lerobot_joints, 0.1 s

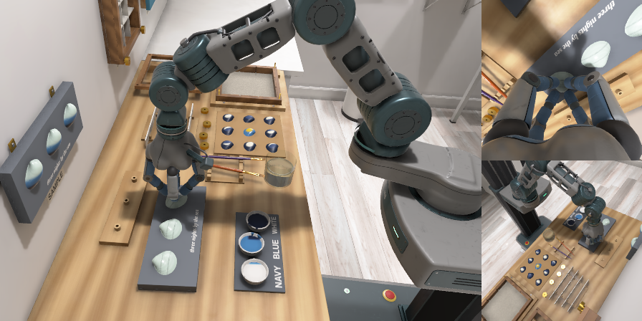R joints 16 -23 37 92 0 50 -2, 646 12 55, 0 0 -100, 99 16 0, 20, tips 0 -19 157, 19 0 156, 0 19 156, -19 0 156. Torso joints 574. Base. Camera 502 620 670, 1 -77 -64, -99 -7 8
{"j1.pos": 15.6, "j2.pos": -23.3, "j3.pos": 37.4, "j4.pos": 92.5, "j5.pos": 0.3, "j6.pos": 50.3, "j7.pos": -1.6, "grip.pos": 12, "thumb_x.pos": 0.0, "thumb_y.pos": -19.4, "thumb_z.pos": 156.8, "index_x.pos": 19.3, "index_y.pos": 0.0, "index_z.pos": 156.3, "middle_x.pos": 0.0, "middle_y.pos": 19.2, "middle_z.pos": 156.4, "ring_x.pos": -19.2, "ring_y.pos": 0.0, "ring_z.pos": 156.4, "t1.pos": 574.3, "forward.pos": 0.0, "left.pos": 0.0, "turn_left.pos": 0.0}

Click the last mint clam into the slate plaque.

{"j1.pos": 15.6, "j2.pos": -23.3, "j3.pos": 38.0, "j4.pos": 92.5, "j5.pos": 0.3, "j6.pos": 49.6, "j7.pos": -1.6, "grip.pos": 5, "thumb_x.pos": 0.0, "thumb_y.pos": -12.4, "thumb_z.pos": 153.8, "index_x.pos": 9.3, "index_y.pos": 0.0, "index_z.pos": 151.3, "middle_x.pos": 0.0, "middle_y.pos": 8.2, "middle_z.pos": 151.4, "ring_x.pos": -8.2, "ring_y.pos": 0.0, "ring_z.pos": 151.4, "t1.pos": 574.3, "forward.pos": 0.0, "left.pos": 0.0, "turn_left.pos": 0.0}
